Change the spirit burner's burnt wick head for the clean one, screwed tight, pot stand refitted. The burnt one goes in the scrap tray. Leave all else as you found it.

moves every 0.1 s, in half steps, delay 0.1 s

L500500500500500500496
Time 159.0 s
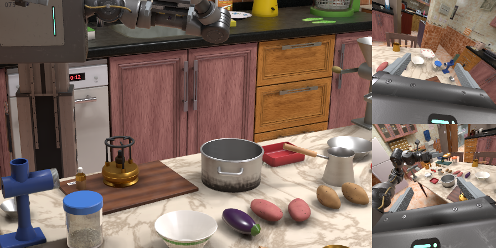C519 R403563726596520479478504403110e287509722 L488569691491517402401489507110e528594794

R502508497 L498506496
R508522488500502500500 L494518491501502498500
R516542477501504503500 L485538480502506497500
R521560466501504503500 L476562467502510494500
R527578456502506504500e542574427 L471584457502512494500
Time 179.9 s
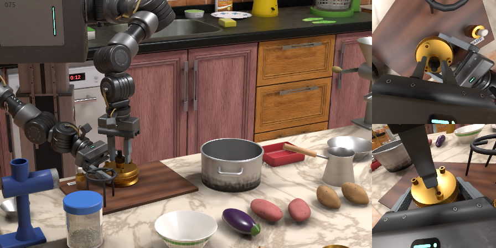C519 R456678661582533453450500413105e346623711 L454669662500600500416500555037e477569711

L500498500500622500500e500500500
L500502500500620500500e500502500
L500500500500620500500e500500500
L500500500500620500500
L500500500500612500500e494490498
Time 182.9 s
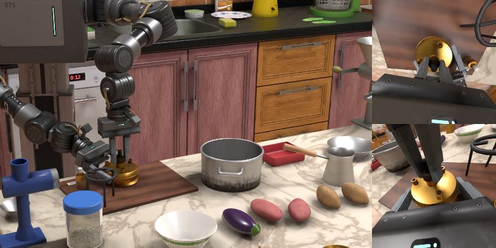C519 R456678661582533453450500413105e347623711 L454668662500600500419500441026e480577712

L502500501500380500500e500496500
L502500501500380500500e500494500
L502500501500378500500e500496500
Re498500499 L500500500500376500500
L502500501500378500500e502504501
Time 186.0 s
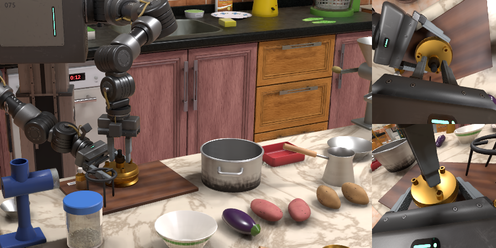C519 R456678661582533453450500413105e346624710 L454668662500600500596500471037e480575712

L500498500500620500500
L500500500500620500500
L502500501500620500500e494486498
L500500500500620500500e500498500
L500500500500620500500
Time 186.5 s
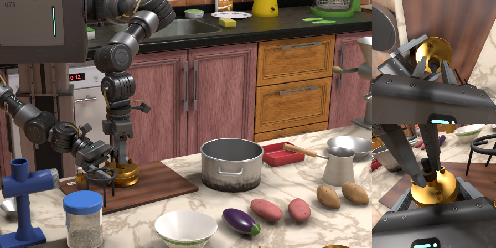C519 R456678661582533453450500413105e346623711 L454668662500600500525500403037e478569711

L500500500500620500500e500500500
L498498499500622500500e500502500
L500500500500622500500
L500500500500622500500e500500500
L500500500500622500500
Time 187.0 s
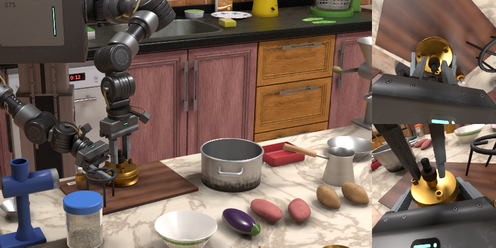C519 R456678661582533453450500413105e346623711 L454668662500600500422500437037e477569711

L499500502500620500500e502502501
L500500500500620500500e502500501
L500500500500622500500e506506502
L500498500500622500500e504504501
L500500500500620500500
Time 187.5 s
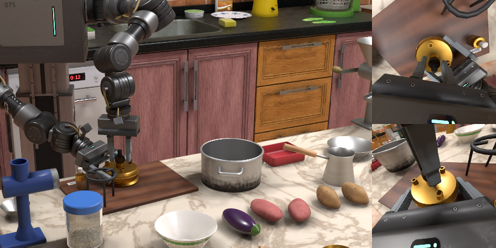C519 R456678661582533453450500413105e347623711 L454668662500600500406500534037e478570711

L500500500500622500500e502500501
L498500499500622500500
L499500502500622500500e502502501
L500498500500620500500e500502500
L502500501500620500500
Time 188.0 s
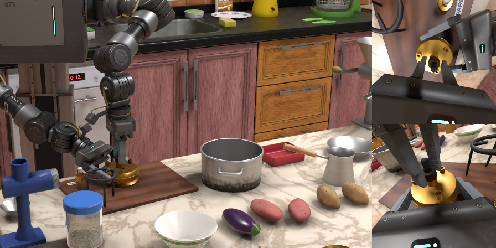C519 R456678661582533453450500413105e346623711 L454668662500600500482500598037e478569711

L500500500500610500500
L498498499500594500500
L498498499500564500500
L500500500500532500500
hold
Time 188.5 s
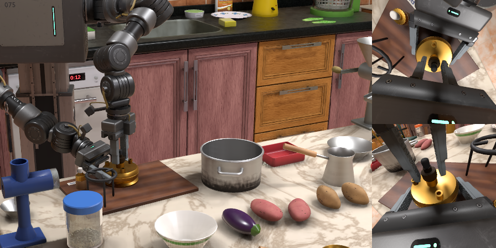C519 R456678661582533453450500413105e347623711 L454668662500600500547500588037e476566711

hold
L500500500500498500463
hold
hold
hold
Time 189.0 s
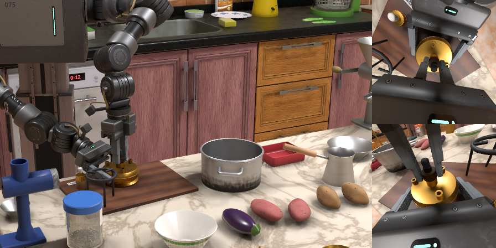C519 R456678661582533453450500413105e346623711 L454668662500600500548500588026e476566711

L500500500500486500500
L500500500500460500500
L500500500500428500500
L500498500500400500500
L500498500500384500500
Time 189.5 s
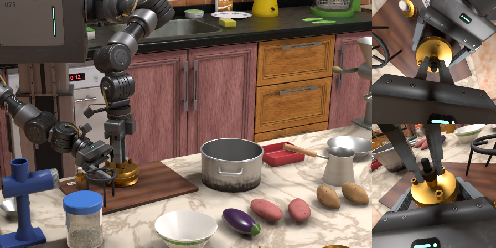C519 R456678661582533453450500413105e346623711 L454668662500600500507500600025e477569711

L500498500500380500500
L500498500500378500500
L500498500500378500500
L500498500500378500500
L500500500500378500500e509516501
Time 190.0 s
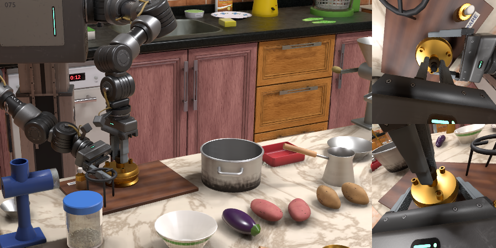C519 R456678661582533453450500413105e346623711 L454668662500600500418500557025e480575712

L499500502500378500500e504506501
L500500500500380500500e503496499
L500500500500378500500
L500500500500378500500e504500501
L500498500500378500500e504502501
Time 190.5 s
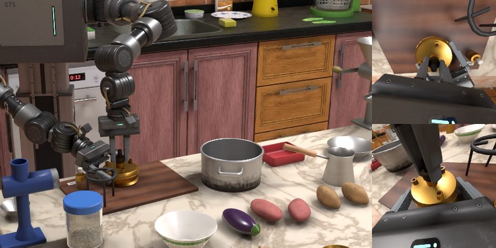C519 R456678661582533453450500413105e347623711 L454668662500600500406500467025e480576712

L502500501498380499500e502492501
L500500500498380499500
L502500501500378500500e502498501
L502500501500376500500e502500501
L500500500500378500500e500494500
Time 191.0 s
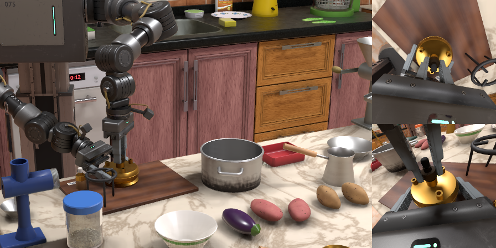C519 R456678661582533453450500413105e347624711 L454668662500600500491500400025e480576712

L500500500500380500500e503500499
L500500500500380500500e500500500
L502500501500378500500e500496500
Re498500496 L502500501500378500500
L502498501500378500500e501500503
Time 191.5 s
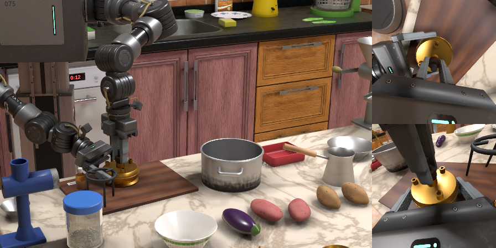C519 R456678661582533453450500413105e347623711 L454668662500600500575500433025e480576712

L502498501501380498500e501498498
L500496500500380500500e498490499
Re500500500 L500496500500378500500
L499494502500388500500e504508501
L501496503500406500500
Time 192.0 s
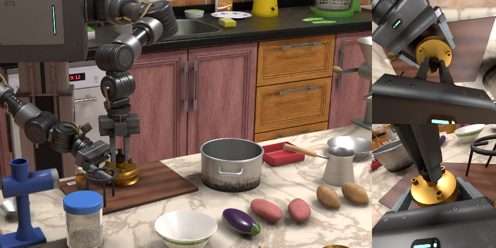C519 R456678661582533453450500413105e347623711 L454668662500600500592500538025e481578712

L500494500500436500500
L500496500502468501500
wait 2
L499494502
L499494502500500500511
hold
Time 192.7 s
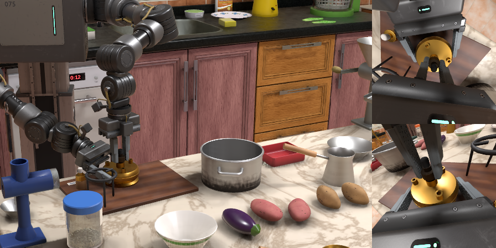C519 R456677661582533453450500413105e347623711 L454668662500600500577500563025e481579713

hold
hold
L500500500501504498500
L500500500501528498500
L498500499500556500500
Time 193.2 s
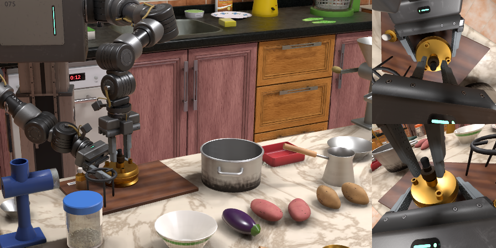C519 R456678661582533453450500413105e347623711 L454667662500600500578500563036e481578713

L499500502500586500500e498482499
L499502502500606500500
L500500500500616500500
L500500500500618500500e494476498
L500500500500620500500
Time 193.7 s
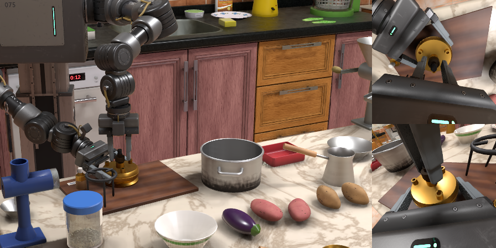C519 R456678661582533453450500413105e346623711 L454667662500600500599500486036e480574712

L500500500500618500500e486470496
L500500500500618500500
L500500500500618500500e494486498
L500500500500618500500
L500500500500618500500e498502499
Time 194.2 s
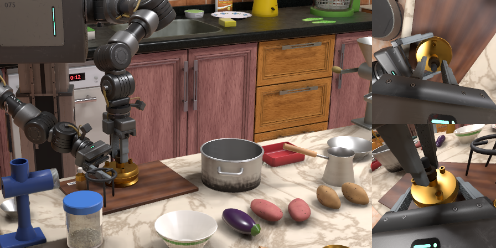C519 R456678661582533453450500413105e346623711 L454667662500600500539500408036e478569711

L500500500500620500500e498502499
L500500500500618500500e498502499
L500500500500620500500e498502499
L500500500500618500500
L500502500500620500500e500500500
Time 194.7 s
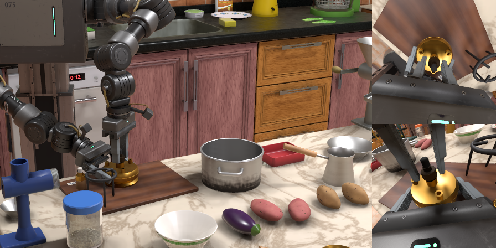C519 R456678661582533453450500413105e346623710 L454667662500600500451500413036e478569711

L500500500500620500500e506506502
L500500500500620500500
L500500500500618500500e500500500
L499502502500618500500e502502501
L499500502500618500500e502502501
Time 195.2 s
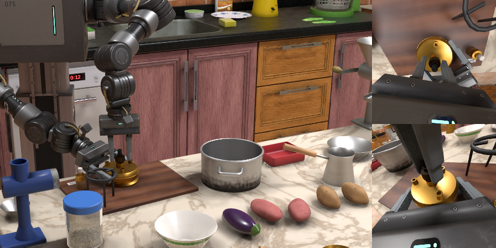C519 R456678661582533453450500413105e347623711 L454667662500600500400500506036e478569711

L500500500500618500500e502500501
L500500500500620500500
L500500500500620500500e498502499
L500500500500616500500
L500500500500600500500e506510502
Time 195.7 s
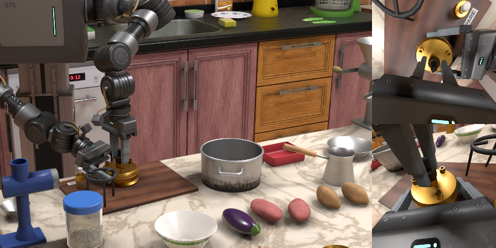C519 R456678661582533453450500413105e346623710 L454668662500600500444500583036e477568711

L500500500500580500500
L500500500500546500500
hold
L498500499500504500500
L500500500500500500464
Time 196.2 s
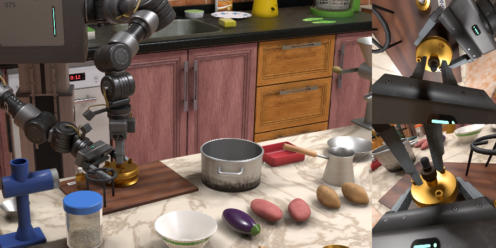C519 R456678661582533453450500413105e346623710 L454668662500600500498500600036e478569711

hold
hold
hold
hold
hold
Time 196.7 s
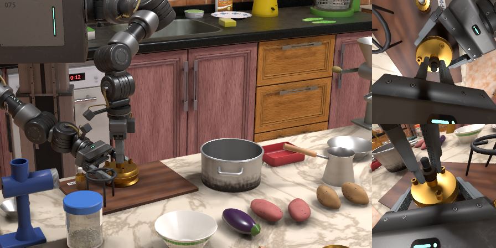C519 R456678661582533453450500413105e346623710 L454668662500600500498500600026e478569711

L499498502500496500500
L499498502500472500500
L500498500500444500500
L500498500500416500500
L500498500500396500500
L500498500500384500500
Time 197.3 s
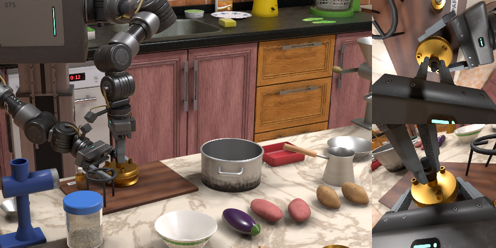C519 R456678661582533453450500413105e346623710 L454668662500600500457500590025e479572712

L500498500500382500500
L499500502500382500500e506516502
L500500500500380500500e502508501
L500500500500382500500e504502501
L500500500500382500500e502502501
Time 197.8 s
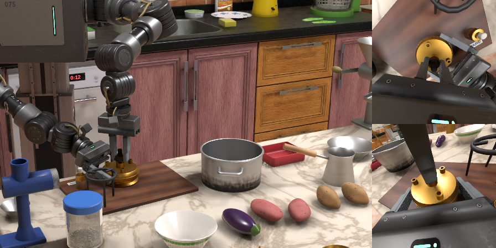C519 R456678661582533453450500413105e347623711 L454668662500600500401500510025e480576712

L500498500500382500500e497496501
L500498500500382500500e497498501
L500498500498380499500e497496501
L502500501500380500500
L502500501500380500500e499500502
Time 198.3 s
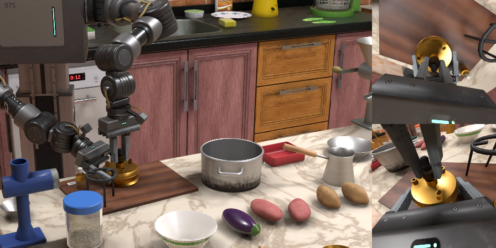C519 R456678661582533453450500413105e347623711 L454667662500600500439500421025e481576712

L502500501500380500500
L500500500501380498500e495492497
L500500500500382500500
L500498500500382500500e498492499
L502500501500380500500
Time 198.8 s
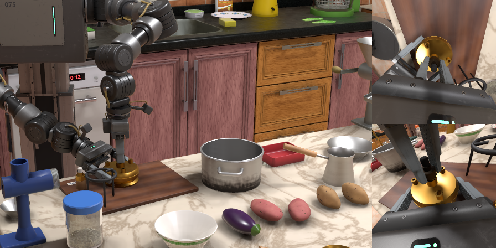C519 R456678661582533453450500413105e347623711 L454668662500600500525500403025e480576712

L502498501502382501500e497494501
L501500503502380501500
L500496500501382498500e497496498
L500496500501382498500e497498498
L499498502500382500500e496492499
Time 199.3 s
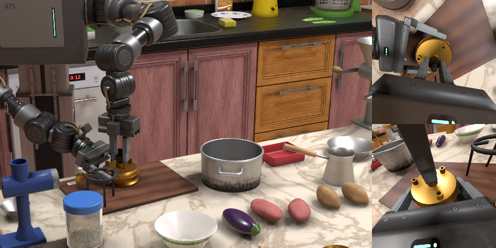C519 R456678661582533453450500413105e346623711 L454667662500600500598500481025e480576712

L499498502499384502500
L500496500500400500500
L500498500500420500500
L500498500500452500500
hold
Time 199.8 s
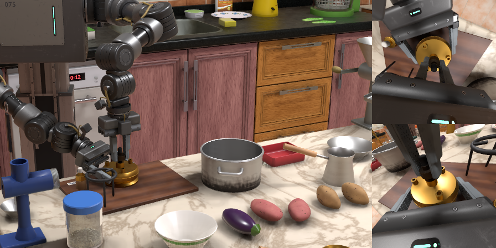C519 R456678661582533453450500413105e347623711 L454667662500600500582500557025e481578712

hold
hold
L498492499
L498482499
L497462501500504500500e497464501
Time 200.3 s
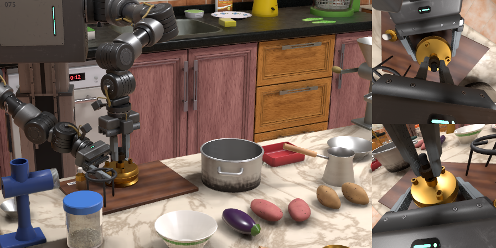C519 R456678661582533453450500413105e347623711 L454665662500600500577500563025e481577713

L505446503500510500500e504446505
L531438511499512494500e521438519
L565442525497512491500e540438534
L594454536494508487500e557444548
L606466542493502486500e566456556
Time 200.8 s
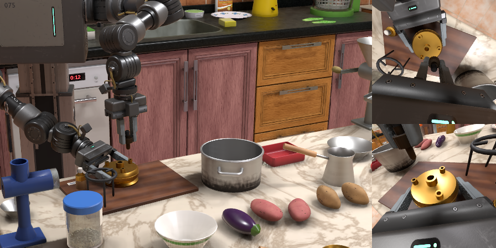C519 R456678661582533453450500413105e346623710 L465652666505600497582497557025e488563719

L610476545494500484500
L611478543494500484500
L610478540492500483500
L612478541492500483500
L612480544492500483500
